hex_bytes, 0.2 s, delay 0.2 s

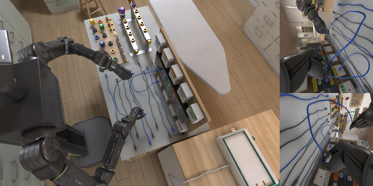R 20 942 272, 73 68 9, -12 1 99, 2, tips 13 29 104, 13 49 105, 6 38 52, -8 35 47, -18 35 43. L -56 857 496, 63 68 37, -50 -1 86, 2, tips 10 -28 104, 13 -47 106, 6 -38 53, -8 -36 47, -18 -35 43. Base. Camera 1046, 0 92 40, 100 0 0

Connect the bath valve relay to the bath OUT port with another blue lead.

71793D98A7E27F97DBFFF8008008008008008008008008008008008008008008006DF6D495281B800824FFF800800800800800800800800800800800800800800800800800800
